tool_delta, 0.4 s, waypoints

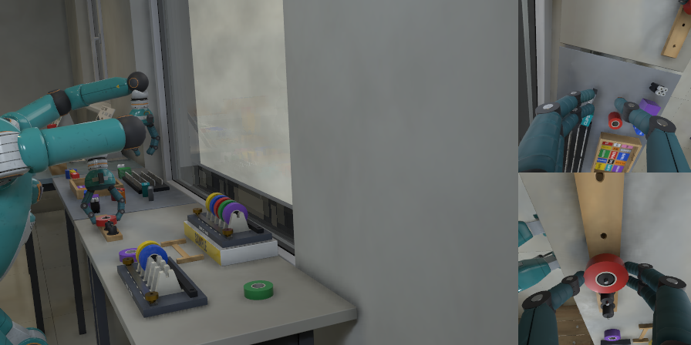R -491 451 1806, 11 96 -24, 92 -1 38, 52, tips 0 -33 145, 12 34 146, -12 36 146. L -414 295 2099, -1 100 0, -84 0 -54, 28, tips 0 23 145, 12 -22 147, -12 -22 147. Base. Camera 487, -1 18 98, 100 6 0

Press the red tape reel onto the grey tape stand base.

R503500512500500500485t500542481i500464488m500462488 L500500500500500500499t500500499i500500500m500500500 B500500500
